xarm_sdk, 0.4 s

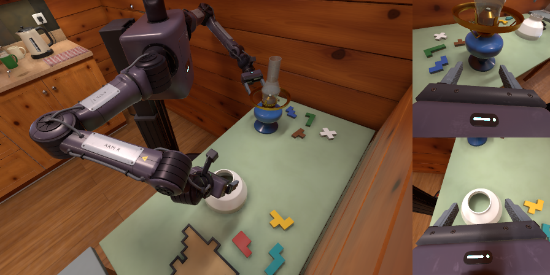R 273 -414 940, 30 64 -71, 89 -45 -2, 102. L 442 165 886, 30 -87 -39, -94 -33 0, 80. Base. Camera 325 -776 1501, -15 69 -71, 99 10 -11
right.set_servo_cartesian([272.9, -413.6, 939.8, -178.6, -44.8, 62.5])
right.set_gripper_position(790)
left.set_servo_cartesian([442.1, 164.8, 885.8, -179.8, -67.2, -71.0])
left.set_gripper_position(618)
base.move(0.0, 0.0, 0.0)

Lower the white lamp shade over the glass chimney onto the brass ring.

right.set_servo_cartesian([264.6, -414.3, 915.2, -179.8, -46.0, 68.6])
left.set_servo_cartesian([442.8, 164.7, 886.1, -179.8, -67.2, -70.9])
base.move(0.1, 0.0, 0.0)
